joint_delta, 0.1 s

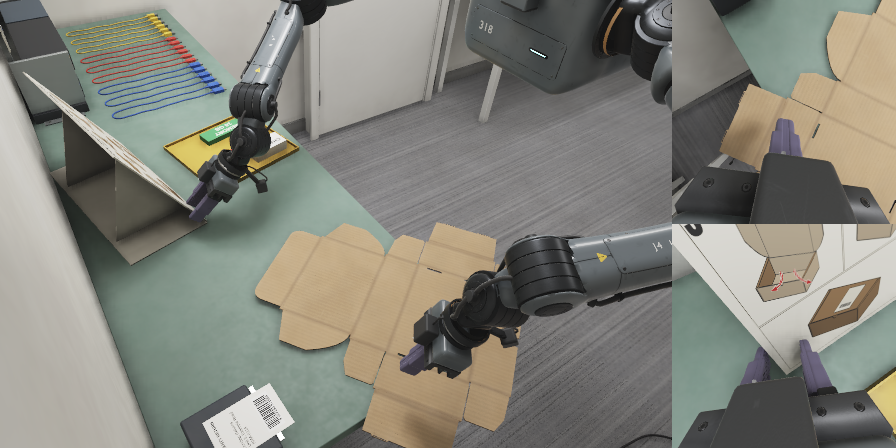R joints 74 32 -105 71 -33 -37 132, 697 -255 867, 65 -16 -74, -23 -97 0, 40. L joints 58 59 -68 91 -60 -9 72, 558 326 922, 31 -26 -91, -64 -77 0, 0. Torso joints 469. Base. Camera 891 580 1622, -41 -59 -70, -84 54 3

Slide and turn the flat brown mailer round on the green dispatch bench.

R507517516550470474519499 L490513501502510504494501 B500500500
